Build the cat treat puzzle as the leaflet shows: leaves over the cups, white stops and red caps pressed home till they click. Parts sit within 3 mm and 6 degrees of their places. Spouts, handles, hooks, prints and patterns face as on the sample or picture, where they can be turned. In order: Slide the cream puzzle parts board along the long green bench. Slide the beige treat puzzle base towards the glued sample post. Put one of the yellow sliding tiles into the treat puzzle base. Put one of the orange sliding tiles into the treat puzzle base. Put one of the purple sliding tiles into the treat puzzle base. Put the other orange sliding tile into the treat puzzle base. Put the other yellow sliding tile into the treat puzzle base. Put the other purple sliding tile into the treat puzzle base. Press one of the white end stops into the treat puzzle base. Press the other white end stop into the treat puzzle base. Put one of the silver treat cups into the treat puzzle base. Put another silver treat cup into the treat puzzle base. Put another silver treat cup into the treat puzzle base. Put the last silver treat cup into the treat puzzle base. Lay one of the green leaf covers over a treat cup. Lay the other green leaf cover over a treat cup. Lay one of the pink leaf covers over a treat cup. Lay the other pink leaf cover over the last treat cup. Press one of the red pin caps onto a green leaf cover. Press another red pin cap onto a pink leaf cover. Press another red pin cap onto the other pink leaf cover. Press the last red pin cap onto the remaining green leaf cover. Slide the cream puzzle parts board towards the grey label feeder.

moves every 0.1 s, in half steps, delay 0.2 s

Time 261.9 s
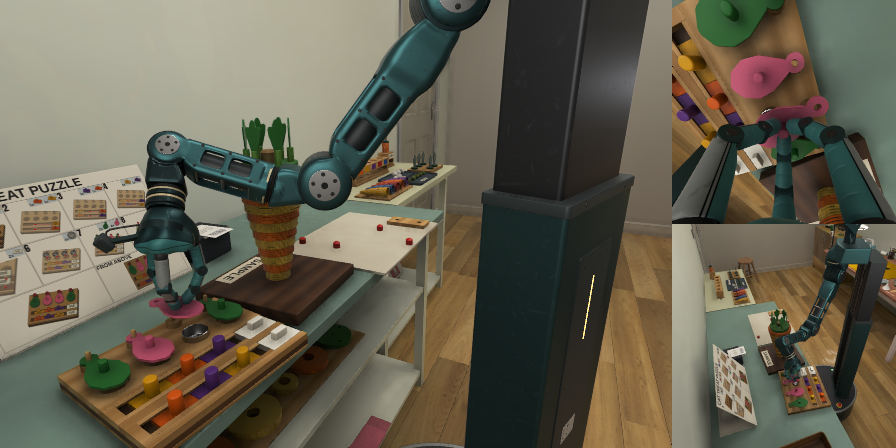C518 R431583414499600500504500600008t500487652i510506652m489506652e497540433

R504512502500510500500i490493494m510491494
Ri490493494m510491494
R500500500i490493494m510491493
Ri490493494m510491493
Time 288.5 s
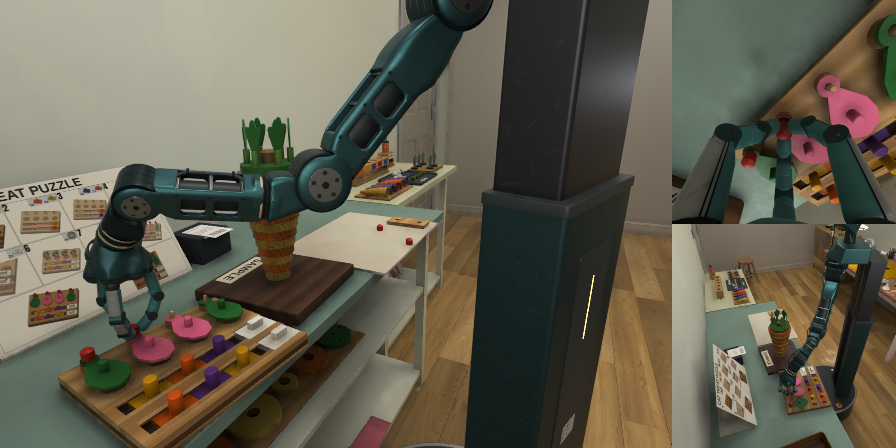C518 R412592407500600500593500464012t500486651i512507651m487508651e492534419

R500532500t499520489i472486480
R500538500t500521488i472484479m528484479
R500540500
R500538500
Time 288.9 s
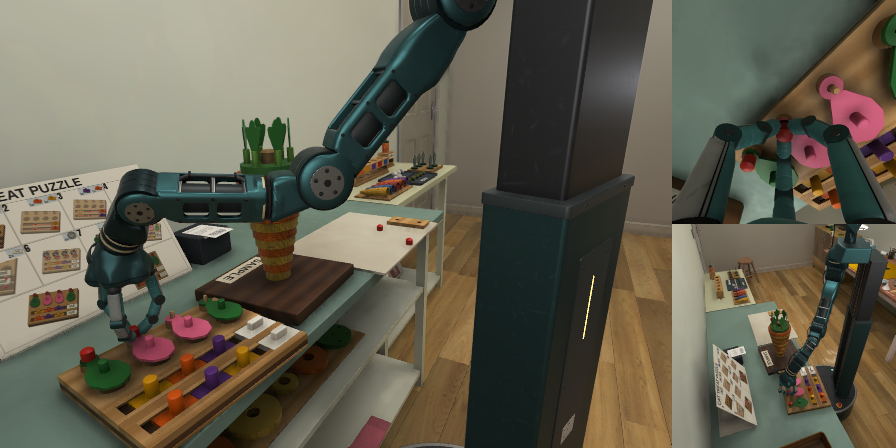C518 R412593407499600500593501464012t500487650i512507650m487508650e491534418

R500528500
R500518500
R500508500
R500498500500498498500
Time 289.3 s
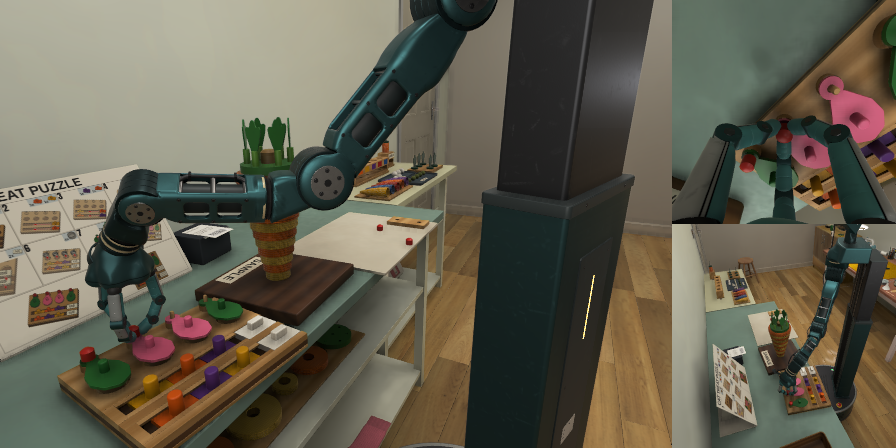C518 R412593407499600500593501464012t500487650i512507650m487508650e492534419

R500498500
hold
hold
Rt500511494i485491491m515491491
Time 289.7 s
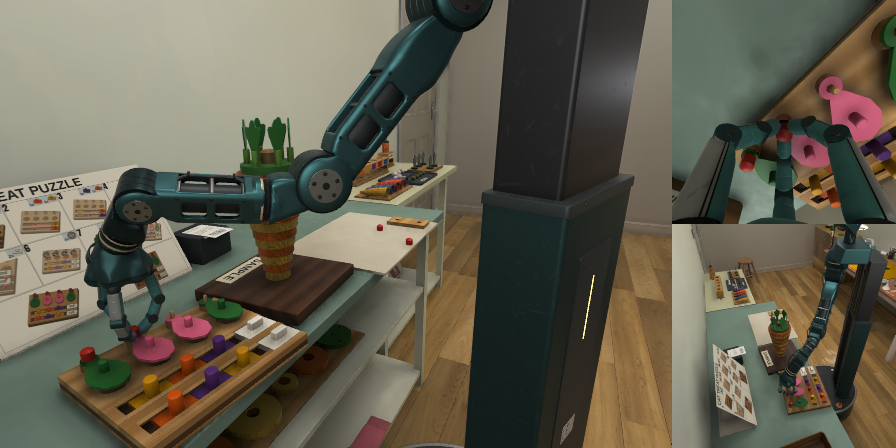C518 R412592407500600500594500465012t500486651i512507650m487508650e492535419

Rt500501500i499500500m501500500
Rt500499500i501500500m499500500
R500496500t500499500i501500500m499500500
R500486500t500498499i501500499m499500499
R504472502500502500500t500498499i501501499m499501499
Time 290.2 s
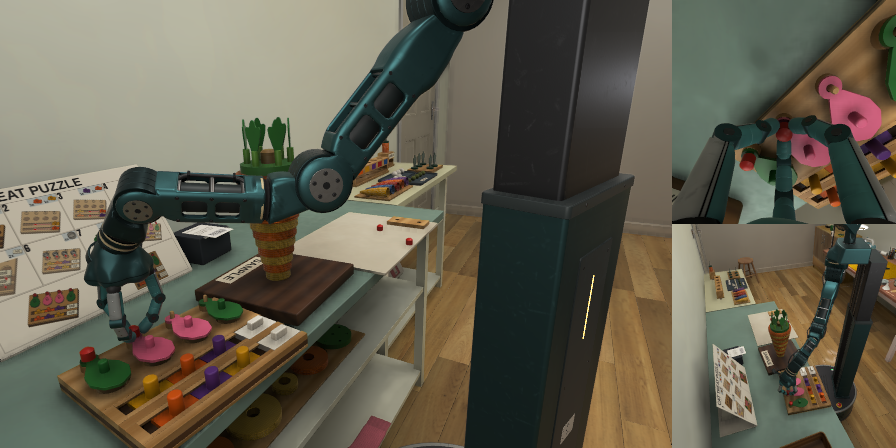C518 R412592407500600500594500465016t500484651i514508651m485509651e492535419

R524456504500508500500t500491500i508505500m493504500
R553452510500516500500t500491501i509505501m493504501
R583468518500524500500m494503502
R602486523500530500500t500497501i503502501
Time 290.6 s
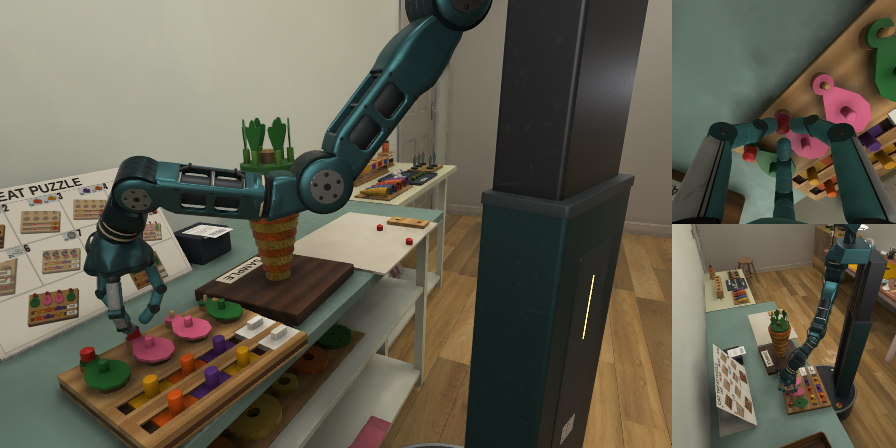C518 R415585407500600500592500461027t500478651i518510651m481511651e496538419

R612498529500534498500
R614502530500534498500
R613502535500534498500
R611502539502534498500
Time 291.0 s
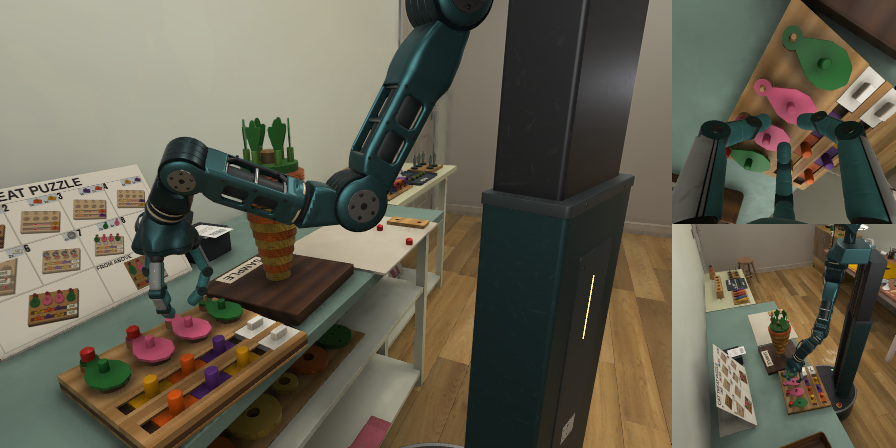C518 R436582412499600500582500442037t500473652i523513652m477513653e513547423

R607502545502534498500
R606502551500534498500
R602502557500534498500
R598502564500536498500
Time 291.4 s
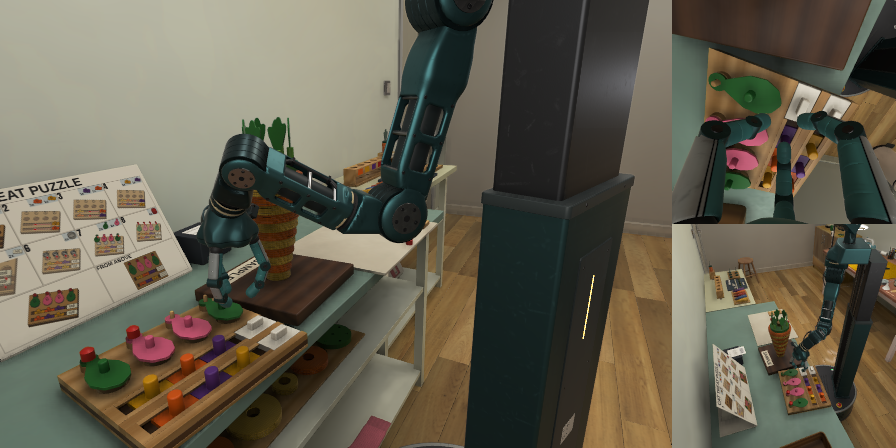C518 R459582421499600500566501425037t500473652i523513652m477513653e530553428

R593502572502538498500
R587502578502540498500
R580502585502542498500
R574500587500542498500
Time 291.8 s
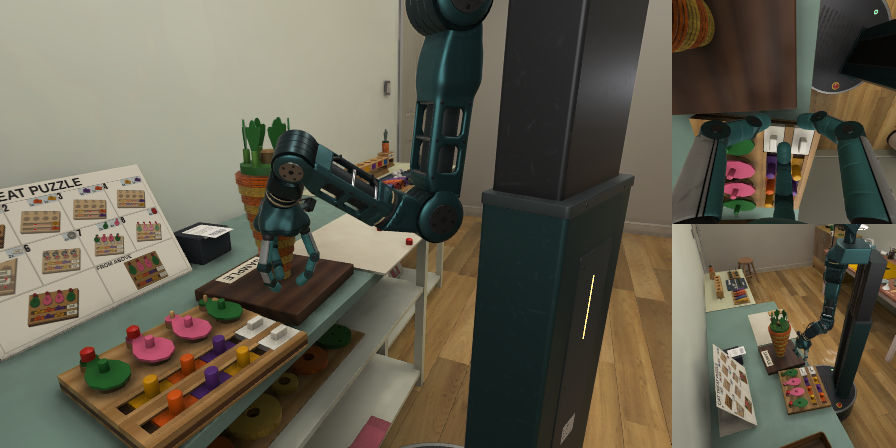C518 R478582434499600500544500410037t500473652i523513652m477513653e546554434

R570500593500546498500
R565502596502546498500
R561502598502546498500
R557500600502544498500
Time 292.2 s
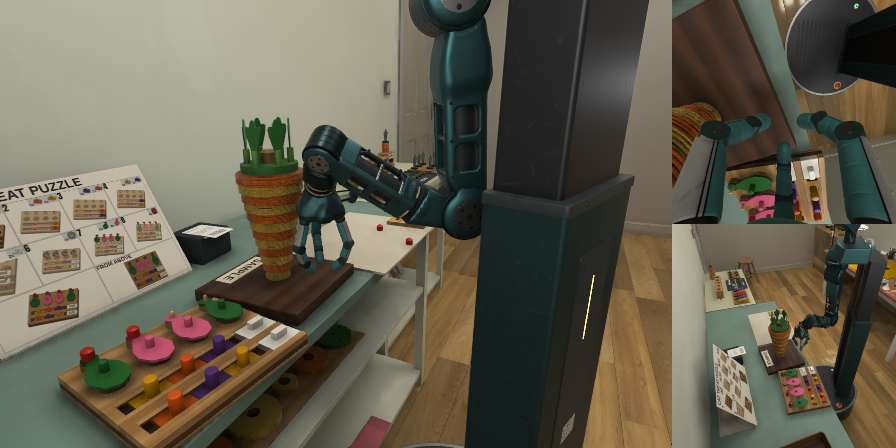C518 R494582453499600499514499401037t500473652i523513652m477513653e557553432

R555500603502542498500
R555502605502540500500
R555502605502534500500
R555500605502530498500
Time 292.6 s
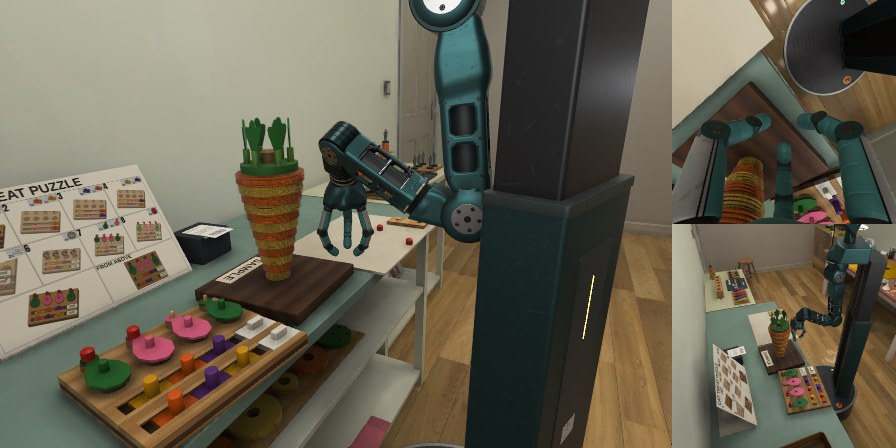C518 R506582473500600499483499402037t500473652i523513652m477513653e554553427

R557500602502526498500
R561500602504524498500
R565500600504520498500
R567500598502518500500
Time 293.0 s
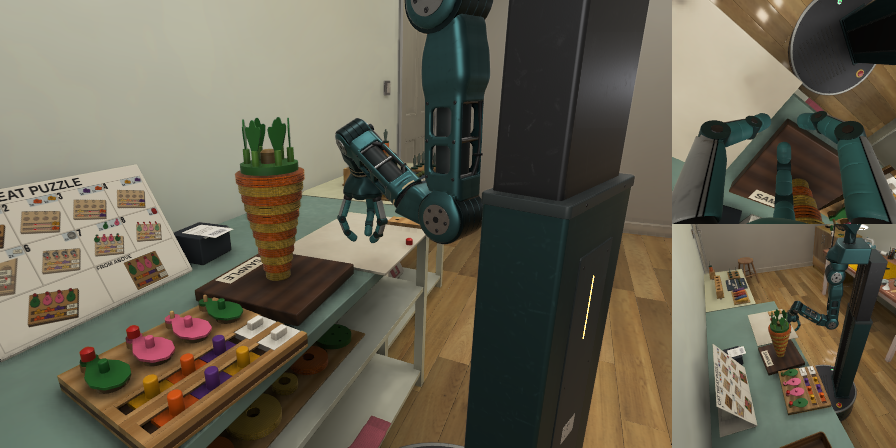C518 R518583494499600499462499408037t500473652i523513652m477513653e546554432

R571500595502518500500
R572500593502516498500
R576504589502514498500
R576514583502514498500
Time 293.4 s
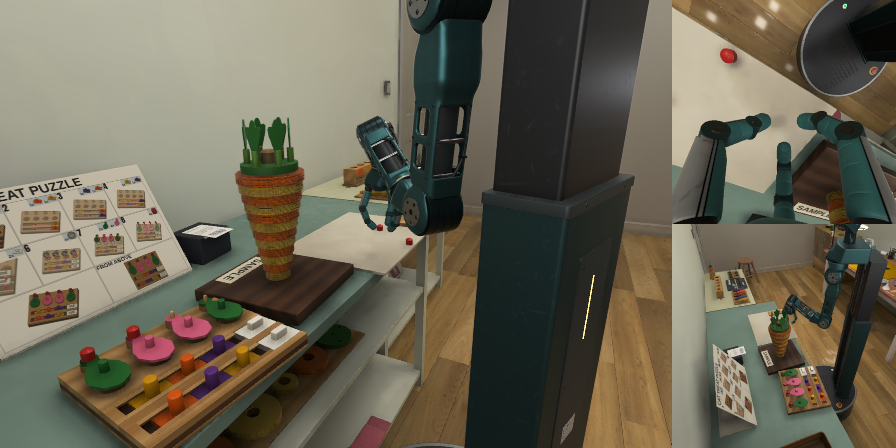C518 R532583513499600499450499414037t500473652i523513652m477513653e541553444

R560538562502510500500
R541560543502506500500
R520558523
R507540510502502498500
